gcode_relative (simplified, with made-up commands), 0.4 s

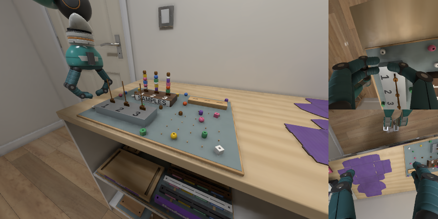R 370 -171 388, 0 0 -100, 0 100 0, 126, tips 0 -75 146, 12 74 147, -12 74 147. L 328 433 53, -10 1 -100, 99 -6 -10, 14, tips 0 16 129, 12 -15 130, -12 -15 130. Base. Head 34 29. Camera 177 51 192, 73 49 -48, 56 -83 0

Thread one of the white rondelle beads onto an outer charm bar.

T2 G91 G1 X-4.8 Y10.0 Z-5.5 A-0.2 B-1.7 C-1.7 S15.0
T2 M100 (middle) 0.0 -1.2 1.7
